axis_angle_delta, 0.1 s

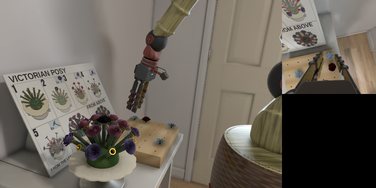R 491 -254 110, 23 -9 -97, -40 -92 -1, 42. Base. Camera 368 641 390, 11 -96 -25, -99 -14 7

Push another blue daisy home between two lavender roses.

position: -0.2 -0.3 -0.5; rotation: -0.97 -0.12 0.20 1.0
base: 0.0 0.0 0.0
